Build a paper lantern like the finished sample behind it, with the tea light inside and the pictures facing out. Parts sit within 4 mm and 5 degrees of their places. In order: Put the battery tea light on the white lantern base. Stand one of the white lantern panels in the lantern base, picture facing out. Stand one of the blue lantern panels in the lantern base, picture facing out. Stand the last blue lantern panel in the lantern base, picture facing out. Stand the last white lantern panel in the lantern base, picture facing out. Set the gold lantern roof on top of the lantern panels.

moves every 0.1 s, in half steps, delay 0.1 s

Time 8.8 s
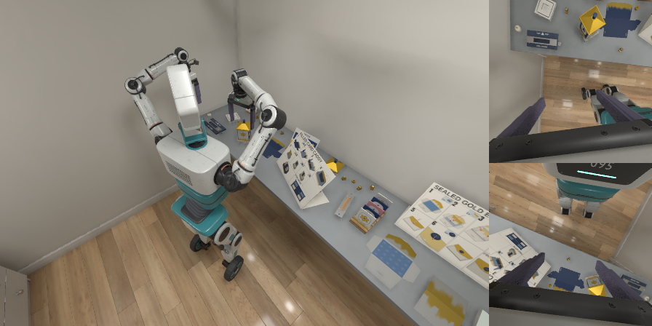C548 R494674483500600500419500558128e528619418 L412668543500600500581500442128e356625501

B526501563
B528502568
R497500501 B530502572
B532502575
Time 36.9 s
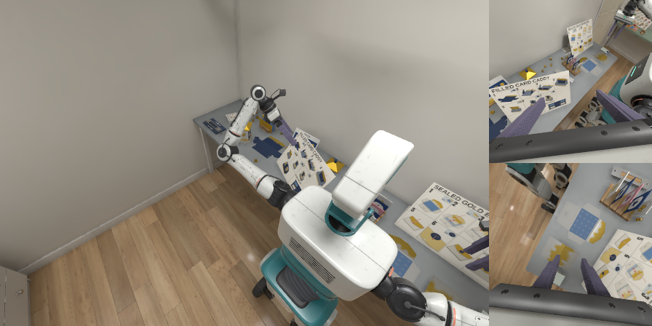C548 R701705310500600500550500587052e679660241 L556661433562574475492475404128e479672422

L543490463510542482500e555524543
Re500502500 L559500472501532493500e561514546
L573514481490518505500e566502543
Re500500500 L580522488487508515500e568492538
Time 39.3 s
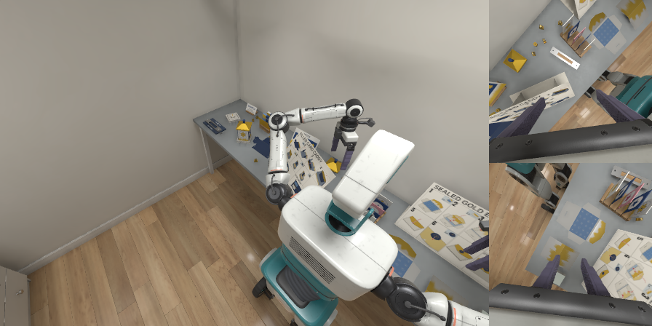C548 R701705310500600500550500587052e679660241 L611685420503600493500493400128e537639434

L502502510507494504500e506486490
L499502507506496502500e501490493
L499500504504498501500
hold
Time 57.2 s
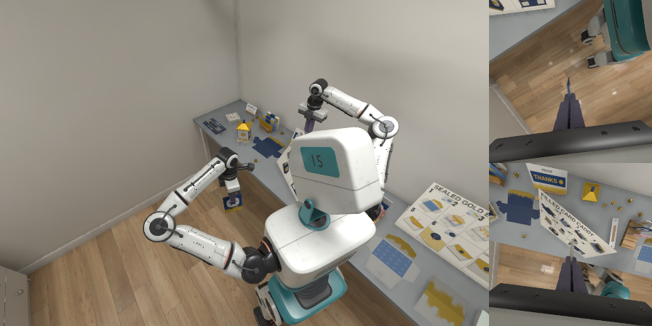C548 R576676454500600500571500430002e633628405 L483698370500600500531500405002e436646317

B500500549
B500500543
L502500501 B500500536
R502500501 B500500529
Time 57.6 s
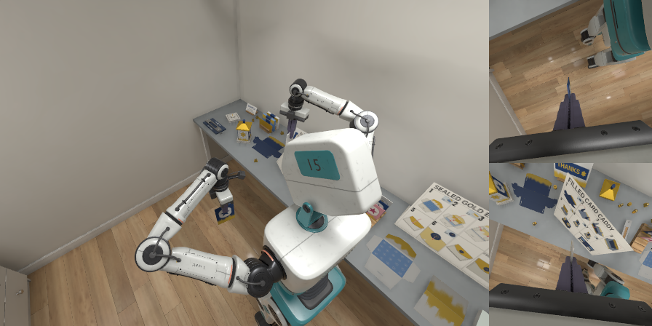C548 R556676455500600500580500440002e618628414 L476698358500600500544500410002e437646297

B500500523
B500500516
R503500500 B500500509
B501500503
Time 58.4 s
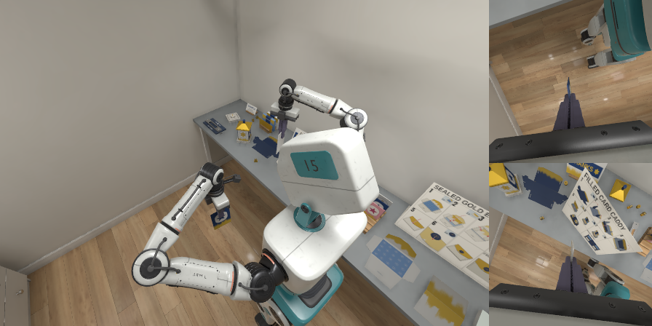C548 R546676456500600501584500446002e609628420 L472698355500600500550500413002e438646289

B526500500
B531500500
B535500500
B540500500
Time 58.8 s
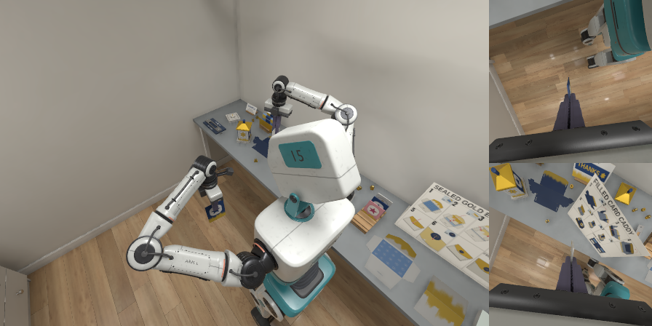C548 R538676465500600500584500446002e603628428 L464698364500600500550500413002e431646298

B545500500
B549500500
B552500500
B556500500
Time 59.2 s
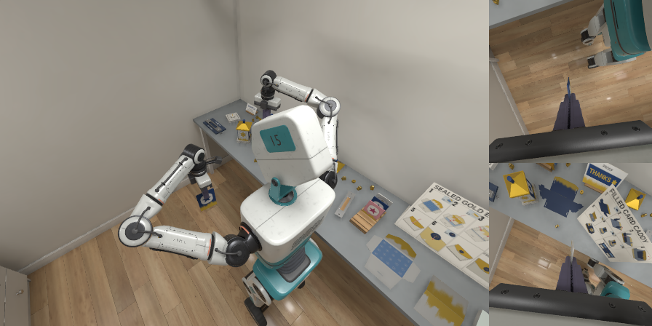C548 R526676481500600500584500446002e591628443 L452698380500600500550500413002e419646313

B560500500
B563500500
B566500500
B568500500
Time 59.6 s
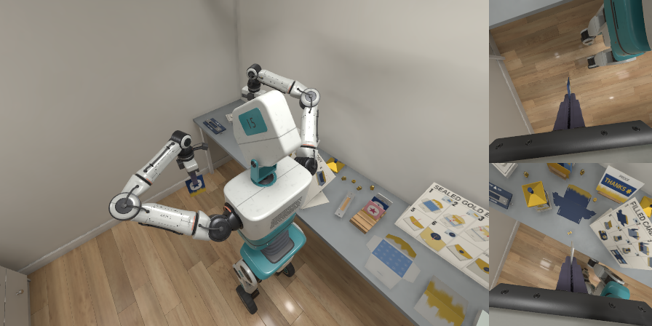C548 R509676502500600500584500446002e575628464 L435698401500600500550500413002e403646333

B570500500
B571500500
B573500500
B574500500
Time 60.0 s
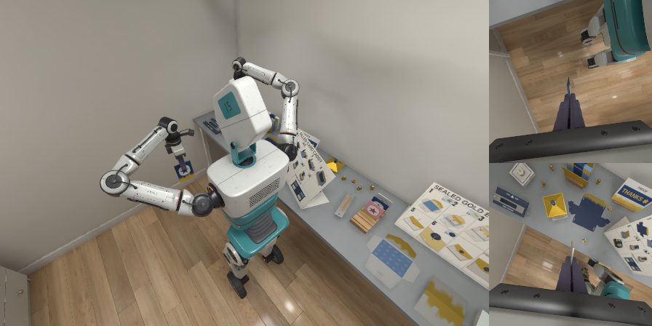C548 R490676526500600500584500446002e556628488 L416698425500600500550500413002e384646357

B574500500
B573500500
B573500500
B573500500
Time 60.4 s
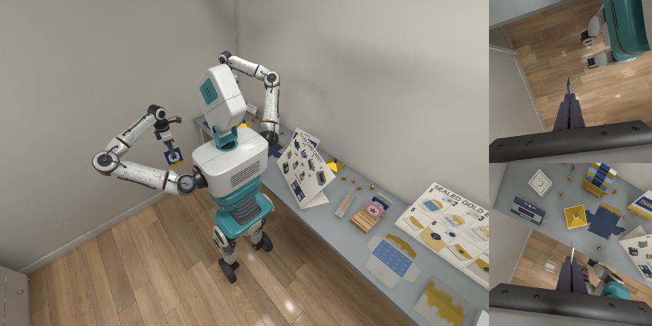C548 R470676552500600500584500446002e536628513 L396698451500600500550500413002e364646383

B572500500
B570500500
B568500500
B565500499
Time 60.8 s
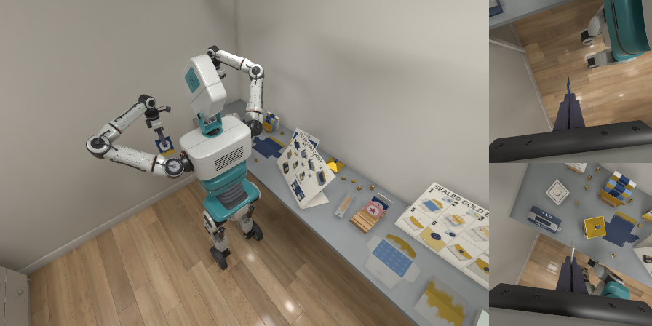C548 R451676577500600500584500446002e517628538 L377698476500600500550500413002e345646408

B563500499
B560500500
B556500500
B552500500
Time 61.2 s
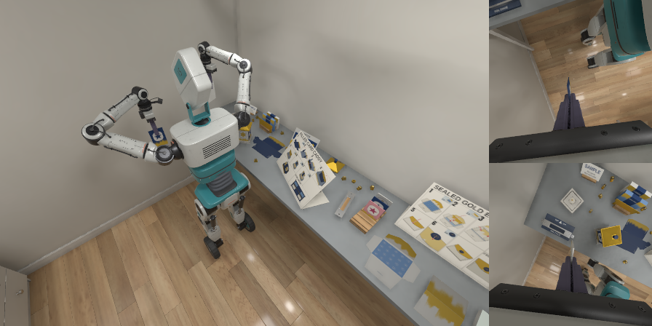C548 R434676598500600500584500446002e499628560 L360698497500600500550500413002e327646430

B549500500
B545500500
B540500500
B535500500
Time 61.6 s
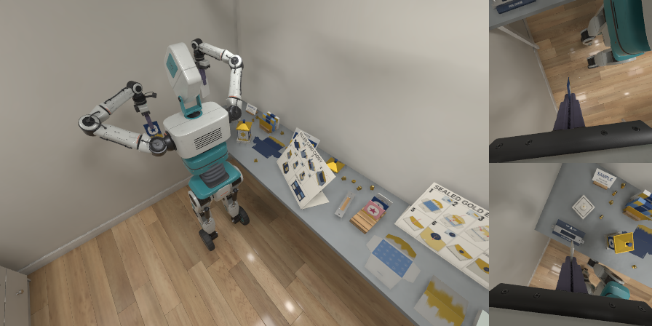C548 R421676615500600500584500446002e486628577 L347698514500600500550500413002e314646447

B530500500
B525500500
B520500500
B514500500
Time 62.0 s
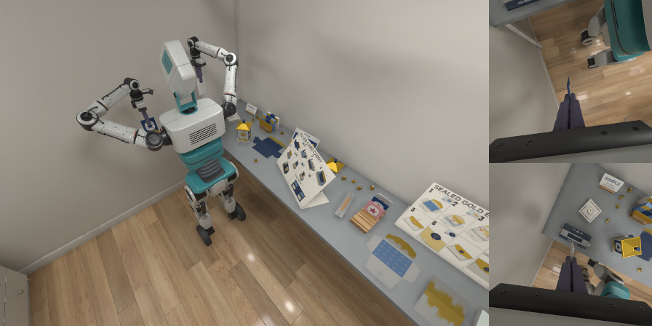C548 R414676625500600500584500446002e478628588 L340698523500600500550500413002e306646458

B509500500
hold
hold
hold
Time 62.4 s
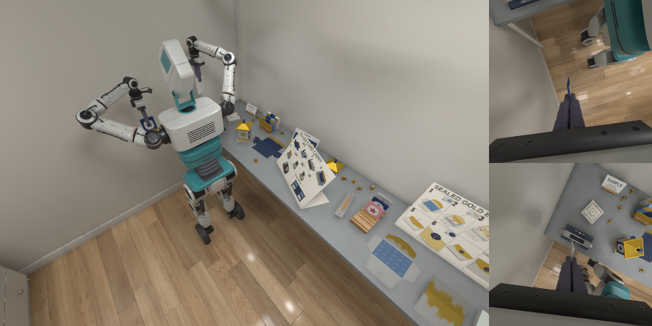C548 R412676627500600500584500446002e475628591 L338698526500600500550500413002e303646461

R517514514500506500500
R535532530500512500500
R553548543499518502500e542532518
R562556550500522500500e548544523
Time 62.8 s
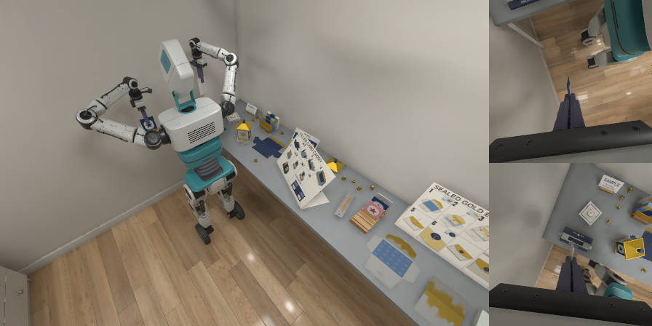C548 R417681631500600500580500441002e478630592 L338698526500600500550500413002e303646461

R565560553500524500500
R564558554501524498500e542544518
R566558555501524498500e539548519
R567558554500524500500e537546514
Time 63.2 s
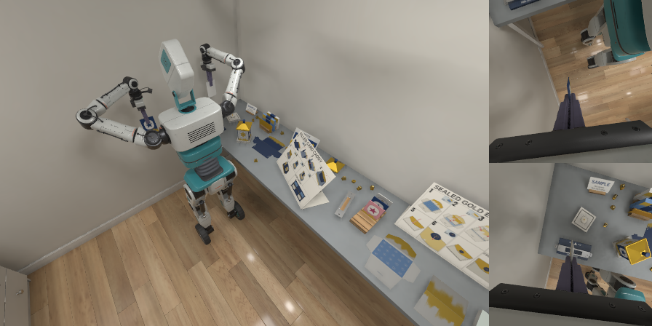C548 R431694643500600500568500427002e488640597 L338698526500600500550500413002e303646461

R567560554500522500500e533548514
R567560554500522500500e527544511
R564558554501524498500e522538508
R564558554501524498500e518542509
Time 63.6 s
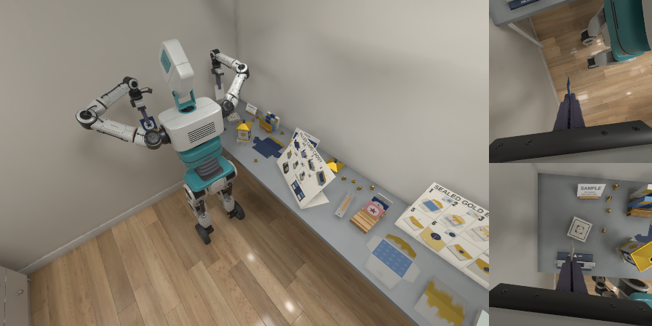C548 R446707655500600499555500416002e495650600 L338698526500600500550500413002e303646461

R564558554500522500500
R562556550500522500500
R550544540503518500500
R536530529503512500500e503522505
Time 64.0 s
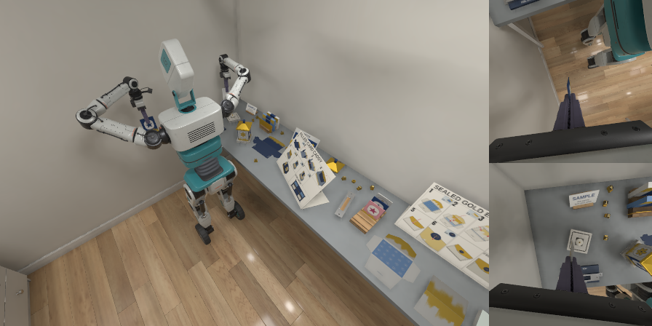C548 R459719666500600499539499408002e498658602 L338698526500600500550500413002e303645461

R517514517501506498500e499518504
R506506505
R500500500
hold
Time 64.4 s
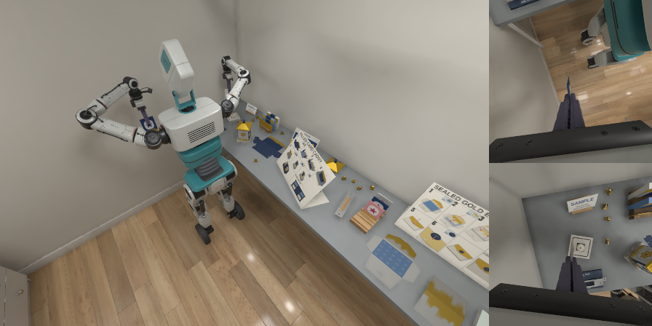C548 R463722669500600500536500407002e498661603 L338698526500600500550500413002e303646461

hold
hold
R497500500
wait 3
R500526500
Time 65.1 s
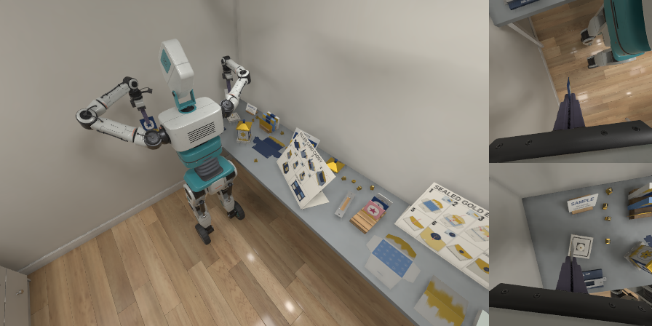C548 R462722669500600500536500407002e498661603 L338698526500600500550500413002e303646461

R498554499
R500580497500502503500
R500592497
R499590494
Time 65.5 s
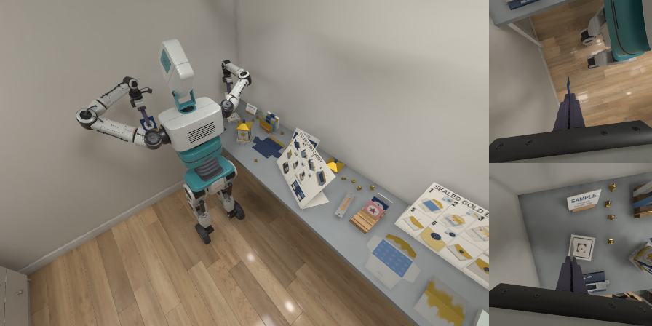C548 R462733668500600500535500406002e499665603 L338698526500600500550500413002e303646461

R499578494
R501558496
R502538494
R502518494
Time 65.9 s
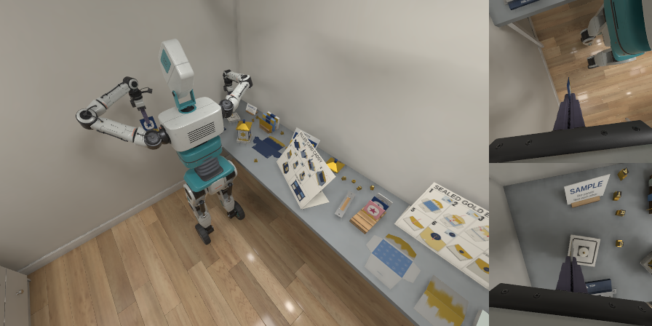C548 R462750667499600500535500406002e501670603 L338698526500600500550500413002e303646461

hold
hold
hold
R500502500
R502504501
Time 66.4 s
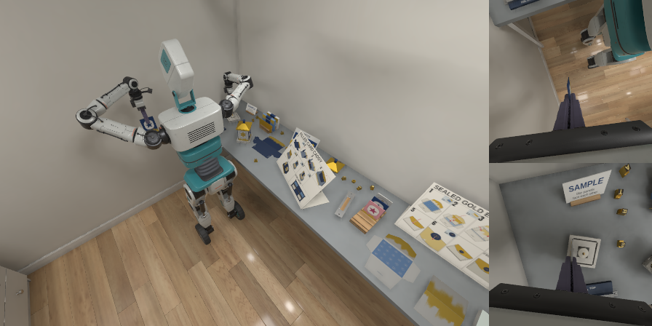C548 R462752667499600500535500406002e501671603 L338698526500600500550500413002e303646461

R503508500
R501508498
R500510500
R500510500
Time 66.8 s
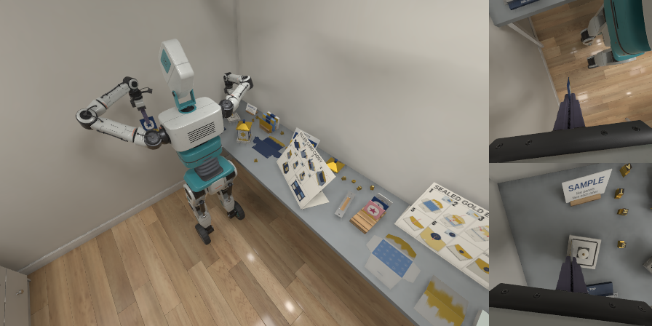C548 R463754667499600500535500406002e501672603 L338698526500600500550500413002e303646461

R500508500
R500508500
R500510500
R500510500
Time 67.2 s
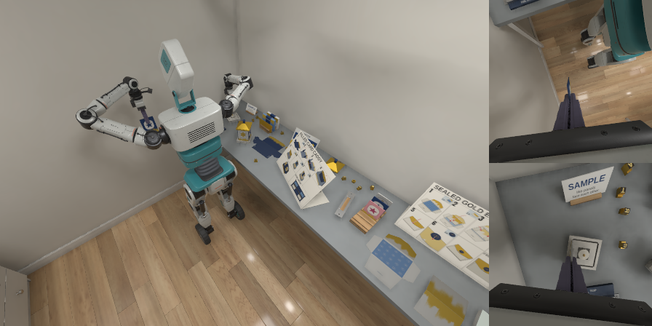C548 R463756667499600500535500406002e501672603 L338698526500600500550500413002e303646461

R500506500
hold
R500500500
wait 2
R500500500500500500527
hold
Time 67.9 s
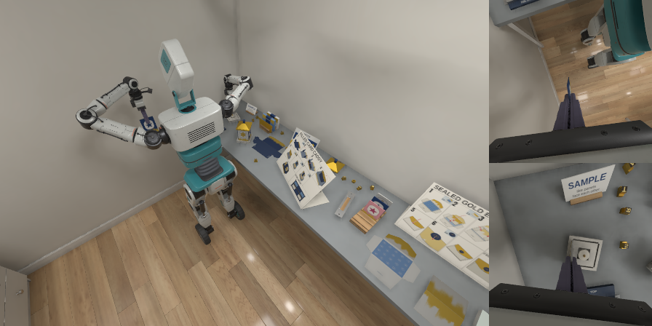C548 R463757667499600500535500406002e501673604 L338698526500600500550500413002e303646461

hold
hold
hold
hold
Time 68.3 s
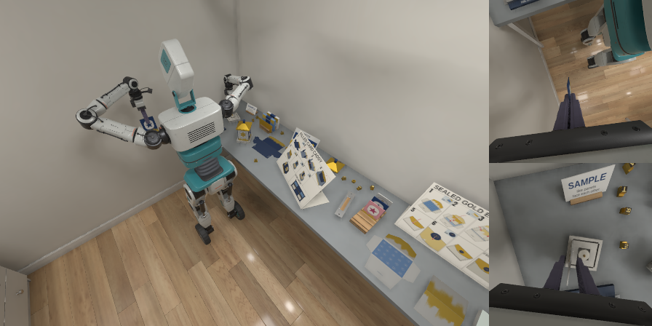C548 R463757667499600500535500406029e501673604 L338698526500600500550500413002e303646461

hold
hold
R500476500
R500452500
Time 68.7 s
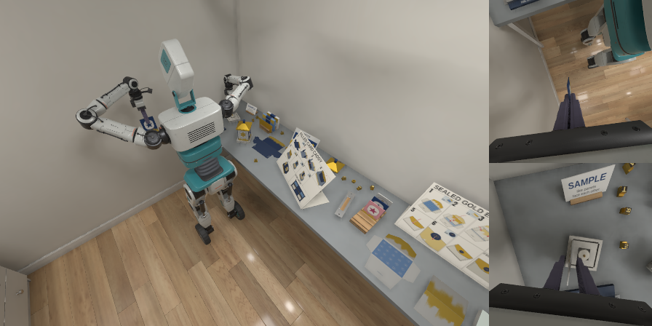C548 R463756666499600500535500406029e501673604 L338698526500600500550500413002e303646461

R500440497500496500500
R495442491500492500500
R479450465498482499500
R465458438498472499500
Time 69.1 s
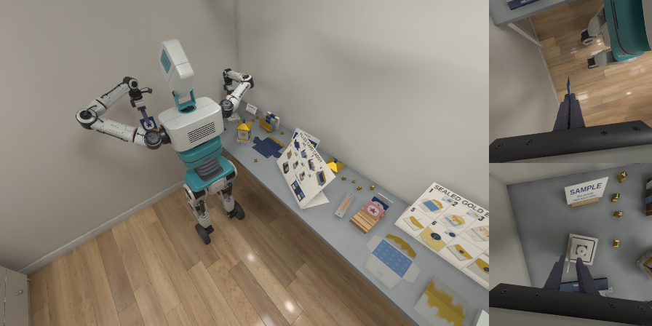C548 R462744665499600500539501408029e503670602 L338698526500600500550500413002e303646461

R455462422500464500500
R451464414500462500500
R449468410498462499500
R449470410498462499500
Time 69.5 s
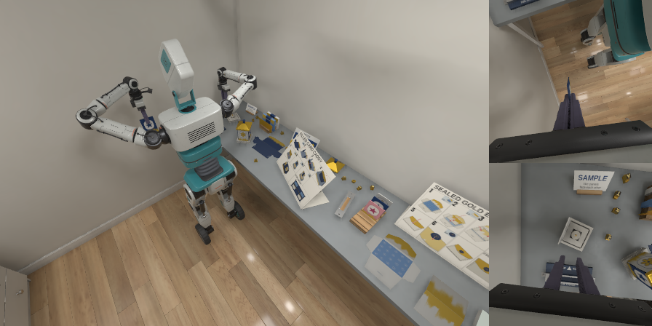C548 R452736648500600501562501422029e509669599 L338698526500600500550500413002e303646461

R449472410498462499500
R451474414497466500500
R458478431497472500500
R470484448497480500500e490484502
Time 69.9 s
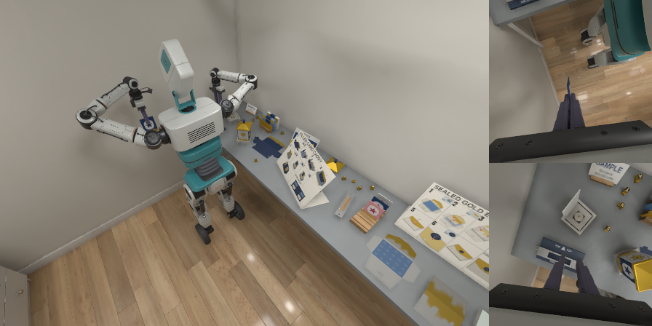C548 R441730629500600501581500441029e510668598 L338698526500600500550500413002e303646461

R484492472497488500500
hold
hold
hold
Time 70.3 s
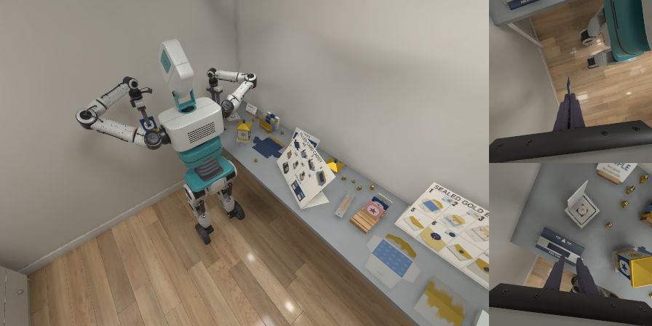C548 R438728624500600500585500447029e509666598 L338698526500600500550500413002e303646461

hold
B500500497
B500500491
B500500484
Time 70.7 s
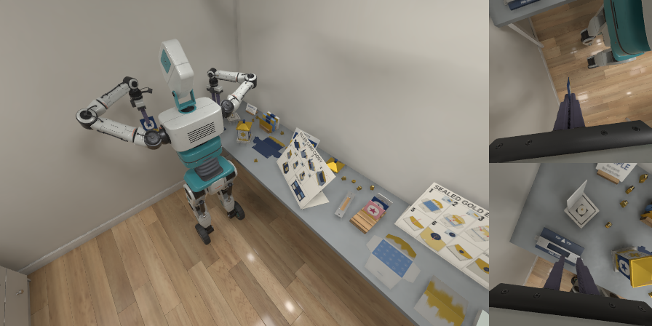C548 R439728624500600500585500447029e509666598 L338698526500600500549500413002e303646461

B500500477
B500500471
L502500501 B500500465
B500500460
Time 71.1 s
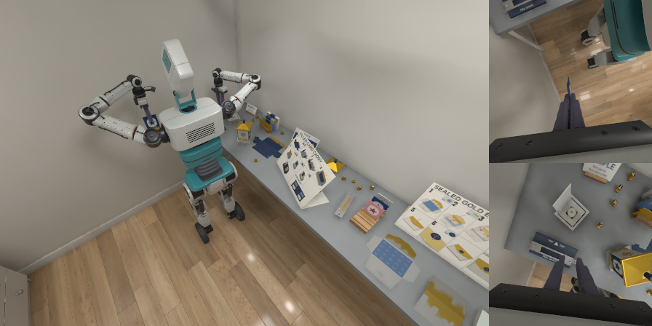C548 R450728623500600500580500440029e516666592 L341698533500600500543500410002e302646470

R503500499 B500500454
B500500448
B500500443
B500500439
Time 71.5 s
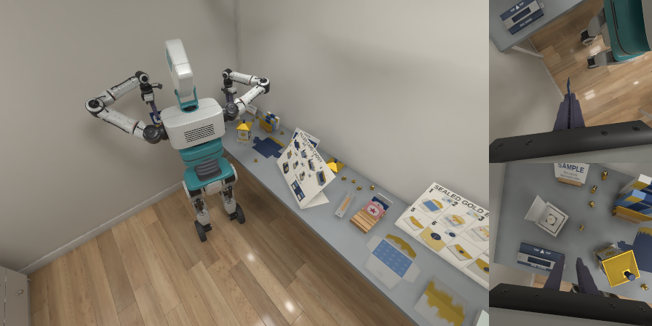C548 R470728618500600500571500429029e530666579 L349698545500600500529500404002e301646487

B500500435
B500500430
R501500498500502500500 B500500426
L502500501 B500500424
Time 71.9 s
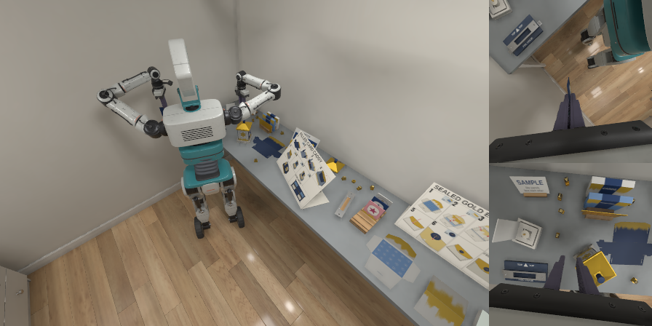C548 R495728607500600500555500416029e546666557 L363698560500600500509500400002e303646513

R502500500 B500500422
B500500419
B500500417
B500500416
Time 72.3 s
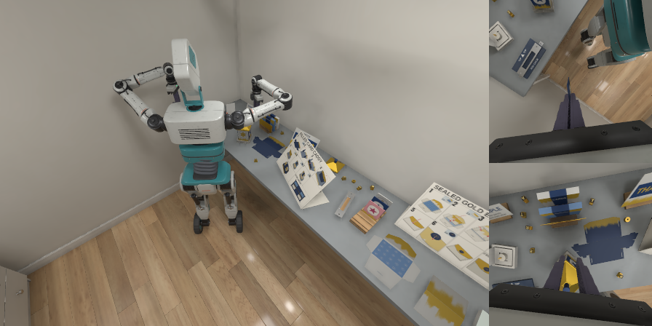C548 R523728587500600500532500405029e560666527 L383698574500600500485500401002e313645542

B500500416
B500500416
B500500416
B500500417
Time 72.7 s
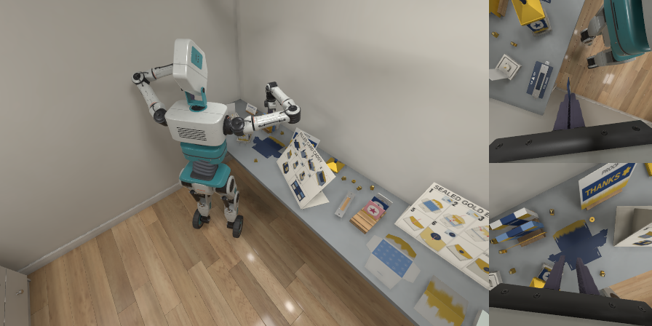C548 R545728559500600500507500400029e566666492 L406698582499600500460500408002e331645569

B500500419
B500500421
B500500423
B500500425
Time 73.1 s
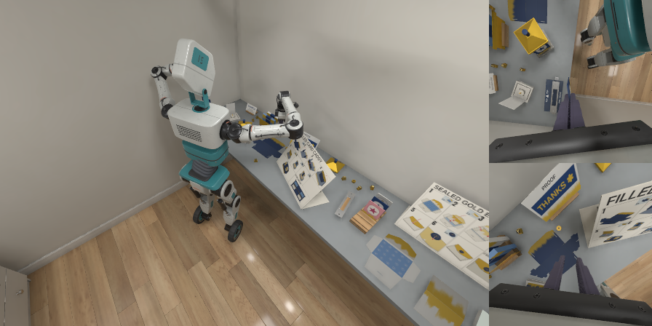C548 R559728529500600500482500402029e562666457 L430698585499600500439500421002e354645590

B500500429
B500500433
R498500501 B500500438
B500500442
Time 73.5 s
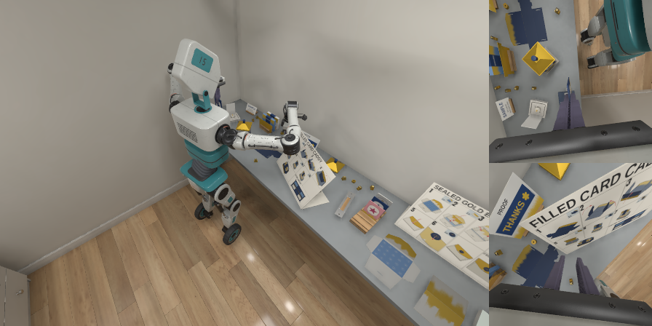C548 R565728500500600500462500408029e553666429 L451698582499600500423500436002e379645604

B500500447
L499500501 B500500452
B500500458
B500500464
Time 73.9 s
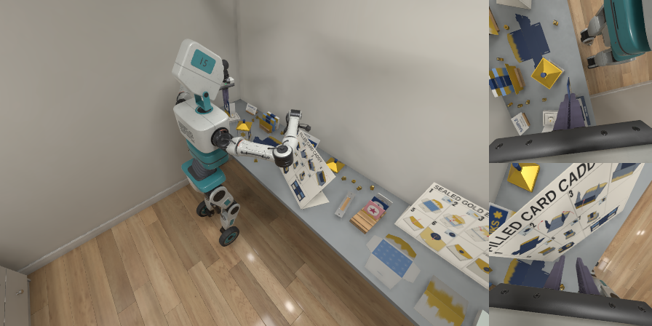C548 R565728478500600500448500415029e542666409 L466698577500600500414500449002e398646611

B500500470
R500500503 B500500476
B500500482
R500500503498498499500 L499500502 B500500489
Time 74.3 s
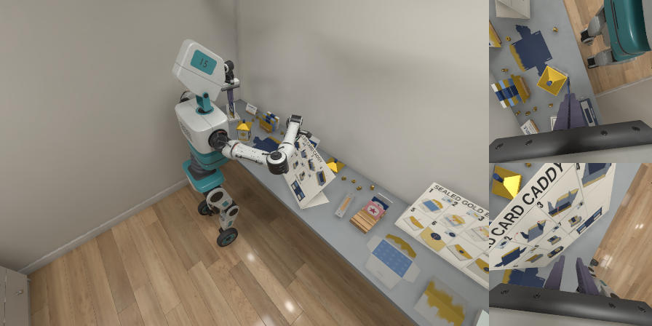C548 R564728467500600500441500419029e534666399 L473698574500600500410500456002e410646613

B500500495
R500500500500500500500
hold
hold
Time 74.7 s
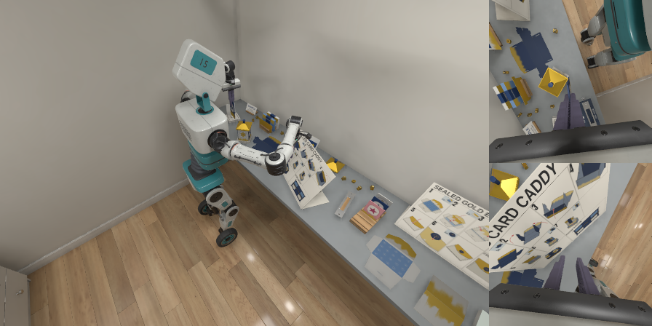C548 R564728465500600500440500420029e532666397 L474698573500600500409500458002e413646613

L494508527
L485518558500502500500
L477526581
L475528594500502500500
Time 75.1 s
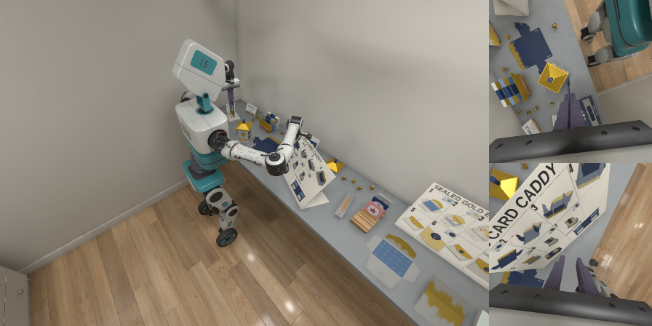C548 R564728465500600500440500420029e532666397 L472700581500600500409500458002e409649615

L474530599502504501500e443540512
L475530601e447534507
L475530601503504499500e453534505
L472532602e457534503
